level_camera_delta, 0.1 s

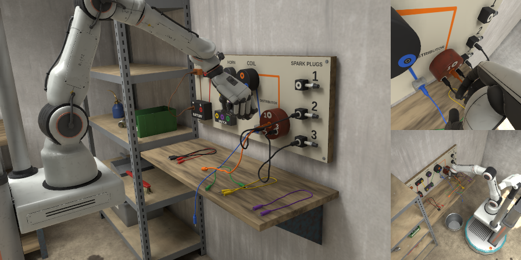R 141 322 1326, -1 95 30, 83 18 -52, 12, tips 24 43 154, 24 91 157, 9 62 105, -14 57 94, -30 55 85. Base. Camera 1315, -2 26 97, 100 7 0

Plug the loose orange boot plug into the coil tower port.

R475498514502482497499t500500500i500499500m500500500r500500500l501500500 B500500500
